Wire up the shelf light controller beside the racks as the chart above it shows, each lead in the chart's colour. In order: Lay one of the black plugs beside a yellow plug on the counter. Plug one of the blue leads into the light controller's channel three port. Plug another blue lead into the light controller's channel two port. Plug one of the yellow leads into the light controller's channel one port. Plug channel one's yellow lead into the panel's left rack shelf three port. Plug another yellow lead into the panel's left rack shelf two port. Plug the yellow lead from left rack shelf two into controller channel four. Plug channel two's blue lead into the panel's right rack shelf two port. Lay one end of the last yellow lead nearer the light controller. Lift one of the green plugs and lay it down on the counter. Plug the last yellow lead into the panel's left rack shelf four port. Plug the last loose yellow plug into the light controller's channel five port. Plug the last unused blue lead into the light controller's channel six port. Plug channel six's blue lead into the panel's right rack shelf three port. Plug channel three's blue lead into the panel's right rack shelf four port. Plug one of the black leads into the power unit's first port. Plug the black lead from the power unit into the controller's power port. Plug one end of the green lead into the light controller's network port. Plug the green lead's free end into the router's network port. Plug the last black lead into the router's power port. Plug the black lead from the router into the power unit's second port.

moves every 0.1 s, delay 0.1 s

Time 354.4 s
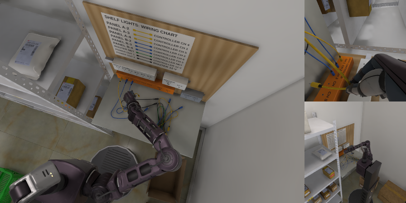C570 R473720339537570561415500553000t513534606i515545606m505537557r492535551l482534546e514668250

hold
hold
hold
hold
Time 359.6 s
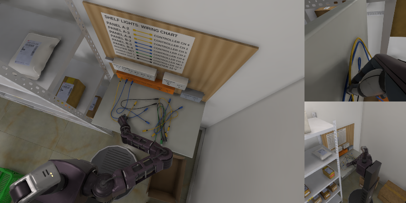C570 R455776319537570561415500553000t513533606i514545606m505537558r492534551l482534546e512718251

Rt500489498i498516500r500500502l500500501
Ri499510498l500500501
Rt500496500i500503499r500500502l500500501
Rt500499500l500500501
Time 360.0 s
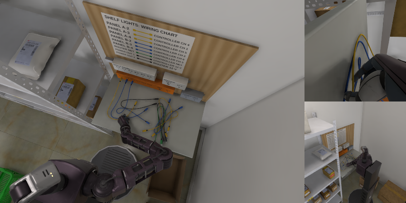C570 R455776319537570561415500553012t513522604i513557605m505537562r492534554l482534548e512718251

R499498500r500500501l500500501
R498493500r500499501l500500501e501493503
R499487500
R501482503
R505479510l500499501
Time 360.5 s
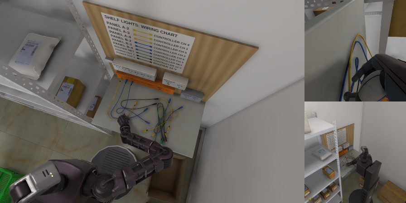C570 R455773319537570561415499553012t513522604i513557605m505537562r492534555l482534549e513716252

R513478526
R521481542500501499500
R526490551
R526500552500501500500
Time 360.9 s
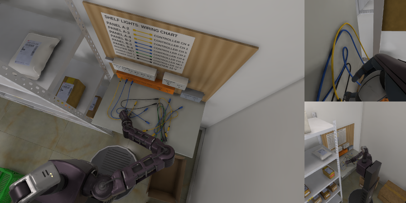C570 R460766328538570560415500553012t513522604i513557605m505537562r492534555l482533550e514709254

R519510538e491497517
R510515521
R503512507
hold
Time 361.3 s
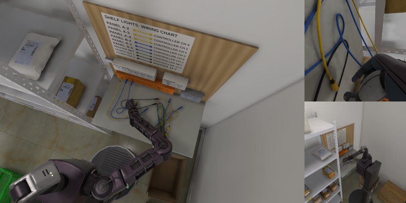C570 R468768344538570560416500554012t513522604i513557605m505537562r492534555l482533550e511706261

hold
hold
R501508500502495503500
R502515499503490506500
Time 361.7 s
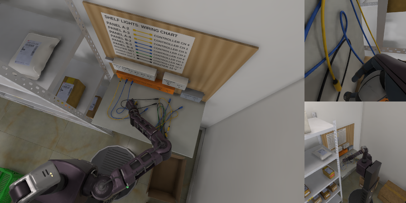C570 R468770344537570560415499553012t513522604i513557605m505537562r492534555l482533550e510707261

R503517498502491505500
R501513498
R499510499
R498507500
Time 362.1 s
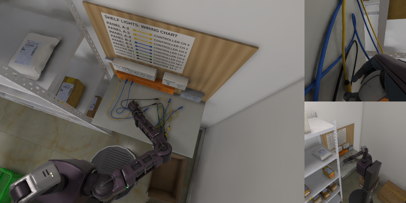C570 R469776344528571565411493545012t513522604i513557605m505537562r492534555l482533550e511712258

R498504500
hold
hold
R499502500
R499503500t502504501i500495500
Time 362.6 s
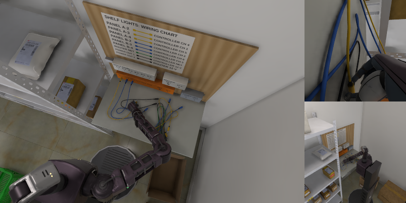C570 R469777344528570565411493545012t511522604i513557605m505537562r492534555l482533550e510714258

Rt502504500
Rt502505500i500494500
Rt503506500i501494500
Ri501494500
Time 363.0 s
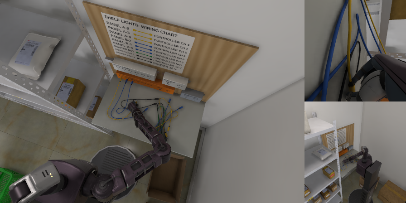C570 R469777344528570566411493545007t510525604i513553606m505537562r492534555l482533550e510715258

Rt503505500i501493500
Rt502506500i501492499
Rt502502499
Rt503506498i502490497m500500499r500500499l501500499
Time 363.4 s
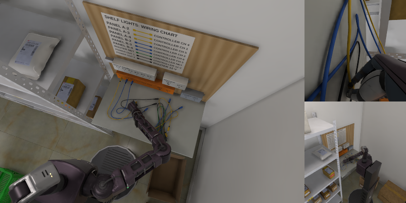C570 R469777344527570566411493545002t510529605i513550607m505537562r492534555l482533550e510715258

Rt503511496i502486495m500500497r500500497l501500498
hold
R501500499t502512497m500500497l501500498
R501498499t502511497m500500497r500500498l500500498
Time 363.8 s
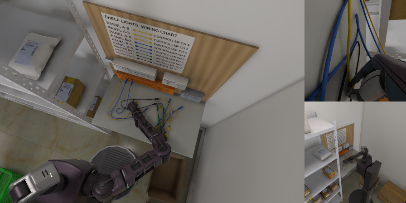C570 R469777344527570566411493545001t511529604i513549606m505537560r492534553l483533548e510715258

R500498500r500500498
Rt502508498i502490497m500500497r500500498l500500498
Rt501506499i501493498r500500498
Rr500501499l500501499
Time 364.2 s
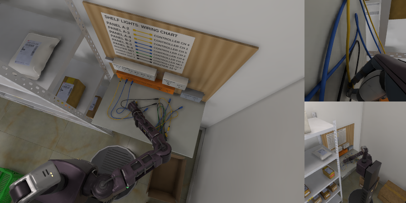C570 R469777344528571565411493545001t511528605i513548606m505537556r492533551l482533546e510714258

Rt501507498m500500501
R499498500
R499495500
R499491499
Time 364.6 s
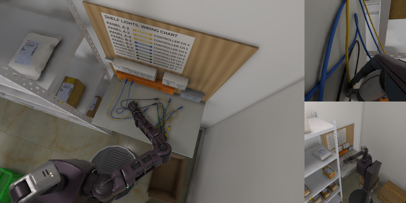C570 R469777344528571565411493545002t511528605i513548606m505537557r492534550l482534545e510714258

R499486499
R499487499
R499492500
hold
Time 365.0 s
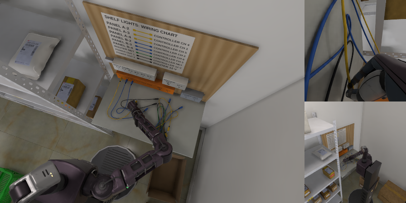C570 R469772344528570565411493545002t511528605i513548606m505537557r492534550l482534545e511710258

hold
hold
R499497500
R498492500
R495480503500498502500
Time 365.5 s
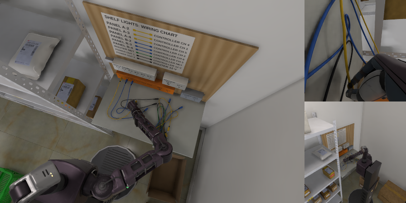C570 R469771344528571565411493545002t511528605i513548606m505537557r492534550l482534545e511710258

R492468507501497503500
R486457513501497503500
R482451518500497503500
R479450522500497503500
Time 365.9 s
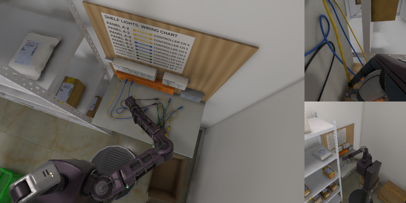C570 R466758348523571567410490542002t511528605i513548606m505537557r492534550l482534545e512701261

R478451524500497503500
R478453527500497503500
R479454530501498504500
R481456534501497504500
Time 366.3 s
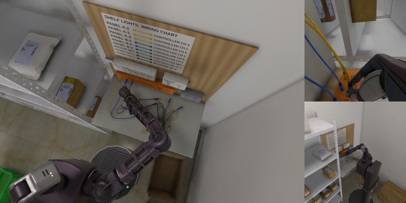C570 R458739358517572568409486538002t511528605i513548606m505537557r492534550l482534545e506684270

R484461536501497504500
R491471534501497503500
R497485526500498503500
R500493515
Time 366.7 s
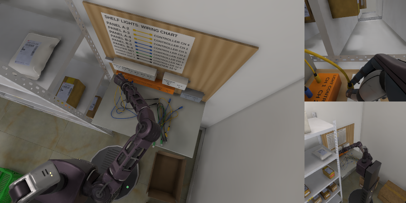C570 R453726372510572569408480534002t511528605i513548606m505537557r492534550l482534545e494670279

hold
R499499499501500500500
hold
R499500499
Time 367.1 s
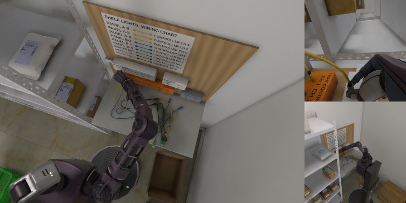C570 R453725375509572569408479533002t511528605i513548606m505537557r492534550l482534545e490668281

hold
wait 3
R498500498
hold
hold
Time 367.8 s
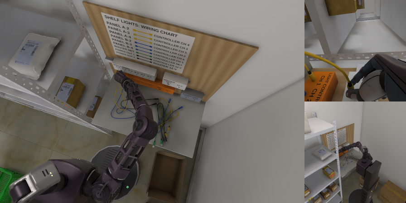C570 R453725375509571569408479534002t511528605i513548606m505537557r492534550l482534545e490669281

R499499500
hold
R499499500499501500500t501509497i502492497
R498498501497503500500
R498498502497504500500m500500499
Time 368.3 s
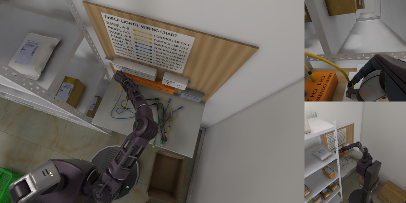C570 R453725375509572569408479534002t511528605i513548606m505537557r492534550l482534545e490668281

R498498503t501508498r499501499
R499499502
R500499501
R500499501500499500500
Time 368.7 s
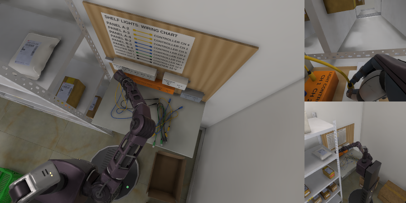C570 R453725376511574567410480538001t510529604i514548606m505537556r491535550l482534545e488667283

R500499502
R500500503501498500500
R500501503501497500500t502510497i500491497m500500499l500500499
R501501504501497500500t502512497i501489497r500501499l500501499
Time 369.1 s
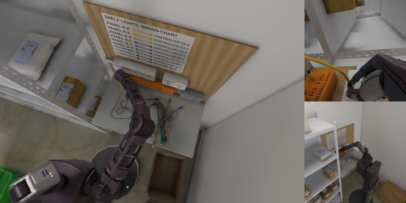C570 R453725376510573567409480536001t511528605i514548606m505537556r491535549l482534545e487667283

R502500505500497499500t502513496i501488496m500500498r500501498
R501500506500498499500t501514495i502487495l500501499
R501500505t501516494i502485494m500501498
R501501504501500500500t499516494l500500499
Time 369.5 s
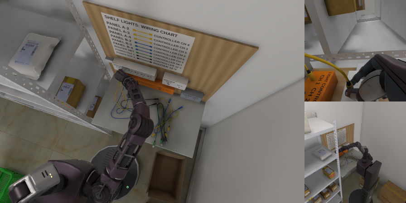C570 R453725377507573568407480532001t513528605i514547606m505537554r491536548l482535544e486667284

Rr500500499
hold
hold
hold
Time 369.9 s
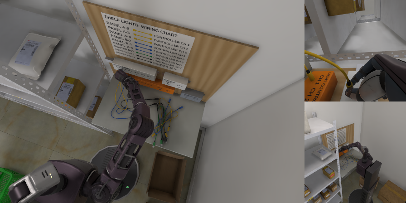C570 R454725377507573568407479531001t513529604i514547606m505538553r491536547l481535543e486667284

hold
R500501502500502500500
R499501500499504500500
R498500498499505500500
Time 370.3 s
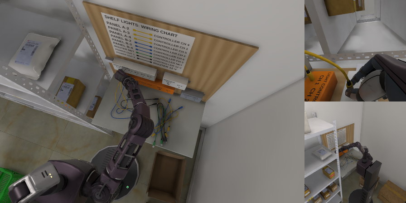C570 R453725377507573568408479532001t513529604i514547606m505538553r491536547l481535543e486667284

R497500497499504500500
R497500495
R497499494500501500500t502511497i501489496
R497498495t504507498i501492497
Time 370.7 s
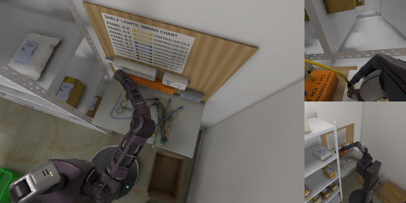C570 R453725376511574567409480537001t509529604i514548606m505538553r491536547l481535543e488667283

R498499497t504508498m500499501r500500501l501500501
Ri501492498m500499502
Rr500500502
hold
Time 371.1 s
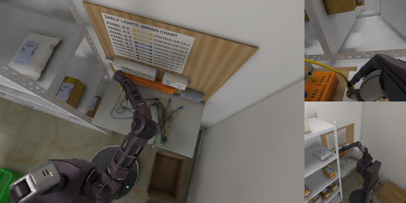C570 R453725375511574567410480538001t511529604i514548606m505537554r491536548l482535544e489667282

hold
hold
hold
R499500501497501501500
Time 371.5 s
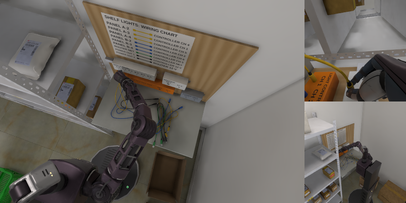C570 R453725375511574567410480537001t511529604i513548607m505537555r491536549l482535544e489667282

R499500502495502502500
R499499503495502502500
R500498503
R500499502
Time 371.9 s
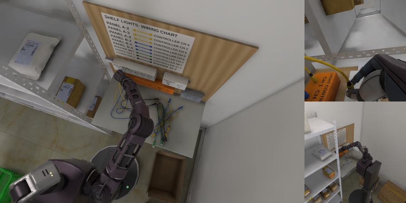C570 R453725375511577563411480540001t511529604i513548607m505537555r491536549l482535544e485664283

R500500502
R500500502501499500500
R500499502501498500500
R500499502501497500500
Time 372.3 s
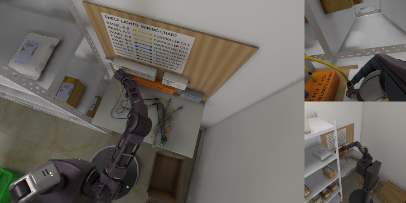C570 R453725377510577563411479540001t511529604i513548607m505537555r491536549l482535544e484664284

R501499503501497499500
R501500503500497499500t501509498i502490497l500499501e500506502
R501500504500497499500t500510497i502489496e501507502
Rt500511496i502487495m500500499r500500499l500500499e501505501
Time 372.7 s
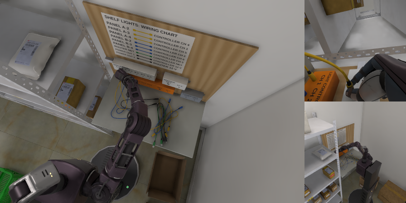C570 R454725377508577564409479536001t512529605i513548607m505537555r491536549l482535544e483665285

Rt500513496i502487495r500500498
Rt500515495i502486495m500501498
Rt500516494i502485494
Rt500515495
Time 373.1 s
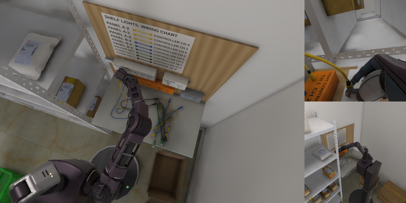C570 R454725378507577564408480534001t512529605i514547606m505537554r492536548l482535543e484666285

hold
hold
Rt501522491i504479490
R500500503t501524490i505477489
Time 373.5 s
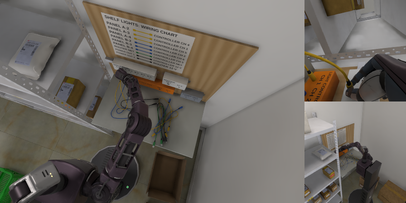C570 R454725378507577564408480534001t512529604i513547606m505538553r492536547l482535543e484666285

R500500504501500500500
R500500505501499500500
R501500506501496500500
R503500507501494499500r500501499e500511504
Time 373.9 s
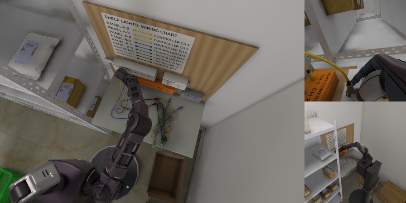C570 R454725378506577564408479534001t512529604i513547606m505538553r492536547l482535543e484667285

R504501509502492499500
R505502510502491499500
R505502512502493499500
R505502512502496499500t497523490
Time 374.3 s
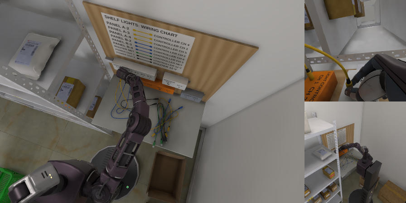C570 R455724379500575566405479523001t515529604i513547606m505538553r492536547l482535543e483671287

hold
R503502508500501500500t500523490i505476488
R501502506499507500500e504500498
R499501503498513500500e508493493
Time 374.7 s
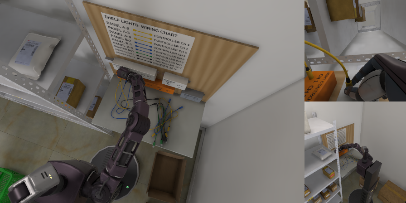C570 R455725381497575566404479519000t516530604i513547606m505538553r492536547l482535543e482673288

R497501500498516501500
R496501498498515501500
R497500498498510500500
R497500499499504500500
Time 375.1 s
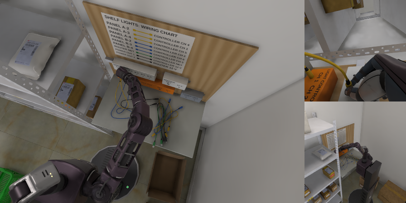C570 R455725380508577564409479537001t514529604i513547606m505538553r492536547l482535543e485669286

R498500499t503520492i504479490
Rt503518493i503482492
Rt503516494i503484493
Rt503512497i501488496
